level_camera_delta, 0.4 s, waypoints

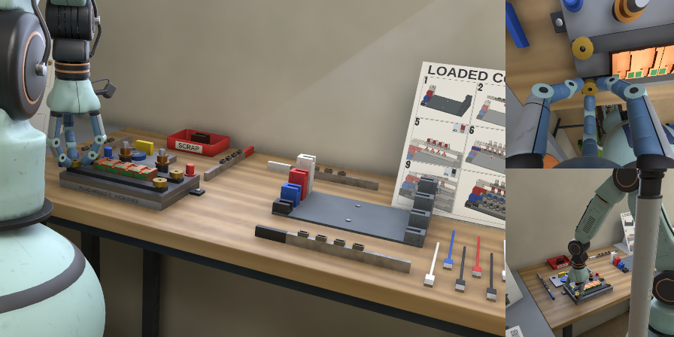R -308 326 998, 0 100 1, 48 1 -87, 21, tips 0 -18 146, 16 9 147, -16 9 147. Base. Camera 381, 2 31 95, 100 -7 0

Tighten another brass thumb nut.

R500493500500395500506t500497499i503502500m497502500
